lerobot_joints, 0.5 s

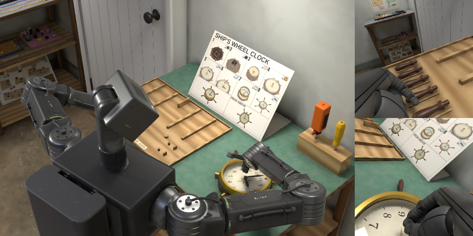R joints 87 44 -106 103 57 -40 62, 551 -103 863, -6 20 -98, 95 31 0, 0, tips 14 41 103, 20 46 105, 5 37 102, -9 37 47, -18 35 43. L joints 91 70 -119 107 31 -67 147, 534 424 846, 46 -11 -88, -23 -97 0, 13, tips 13 -22 104, 13 -57 106, 5 -36 63, -8 -34 56, -18 -33 50. Torso joints 686. Base. Camera -530 -652 2054, 61 48 -63, 61 -79 -1
{"right_j1.pos": 86.7, "right_j2.pos": 44.4, "right_j3.pos": -106.2, "right_j4.pos": 103.3, "right_j5.pos": 56.6, "right_j6.pos": -40.1, "right_j7.pos": 61.9, "right_grip.pos": 0, "right_thumb_x.pos": 14.0, "right_thumb_y.pos": 40.7, "right_thumb_z.pos": 103.3, "right_index_x.pos": 19.6, "right_index_y.pos": 45.8, "right_index_z.pos": 105.3, "right_middle_x.pos": 4.9, "right_middle_y.pos": 37.0, "right_middle_z.pos": 102.2, "right_ring_x.pos": -8.7, "right_ring_y.pos": 36.6, "right_ring_z.pos": 47.3, "right_little_x.pos": -17.9, "right_little_y.pos": 35.2, "right_little_z.pos": 43.0, "left_j1.pos": 90.7, "left_j2.pos": 70.0, "left_j3.pos": -118.8, "left_j4.pos": 106.7, "left_j5.pos": 31.4, "left_j6.pos": -66.8, "left_j7.pos": 147.5, "left_grip.pos": 16, "left_thumb_x.pos": 12.8, "left_thumb_y.pos": -21.6, "left_thumb_z.pos": 104.2, "left_index_x.pos": 12.9, "left_index_y.pos": -57.4, "left_index_z.pos": 105.8, "left_middle_x.pos": 5.4, "left_middle_y.pos": -36.3, "left_middle_z.pos": 62.7, "left_ring_x.pos": -8.3, "left_ring_y.pos": -33.7, "left_ring_z.pos": 55.6, "left_little_x.pos": -18.1, "left_little_y.pos": -33.1, "left_little_z.pos": 50.2, "t1.pos": 685.9, "forward.pos": 0.0, "left.pos": 0.0, "turn_left.pos": 0.0}

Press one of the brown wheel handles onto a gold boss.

{"right_j1.pos": 86.3, "right_j2.pos": 44.1, "right_j3.pos": -106.3, "right_j4.pos": 103.0, "right_j5.pos": 56.4, "right_j6.pos": -39.9, "right_j7.pos": 62.0, "right_grip.pos": 0, "right_thumb_x.pos": 13.9, "right_thumb_y.pos": 53.2, "right_thumb_z.pos": 97.8, "right_index_x.pos": 18.4, "right_index_y.pos": 38.4, "right_index_z.pos": 102.4, "right_middle_x.pos": 4.4, "right_middle_y.pos": 35.0, "right_middle_z.pos": 101.5, "right_ring_x.pos": -8.8, "right_ring_y.pos": 36.8, "right_ring_z.pos": 47.1, "right_little_x.pos": -17.5, "right_little_y.pos": 35.2, "right_little_z.pos": 43.1, "left_j1.pos": 90.1, "left_j2.pos": 69.5, "left_j3.pos": -119.4, "left_j4.pos": 105.3, "left_j5.pos": 31.3, "left_j6.pos": -66.2, "left_j7.pos": 148.7, "left_grip.pos": 16, "left_thumb_x.pos": 13.2, "left_thumb_y.pos": -21.0, "left_thumb_z.pos": 105.0, "left_index_x.pos": 12.9, "left_index_y.pos": -57.4, "left_index_z.pos": 105.8, "left_middle_x.pos": 5.4, "left_middle_y.pos": -36.3, "left_middle_z.pos": 62.8, "left_ring_x.pos": -8.3, "left_ring_y.pos": -33.7, "left_ring_z.pos": 55.7, "left_little_x.pos": -17.8, "left_little_y.pos": -33.4, "left_little_z.pos": 49.8, "t1.pos": 685.9, "forward.pos": 0.0, "left.pos": 0.1, "turn_left.pos": 0.0}
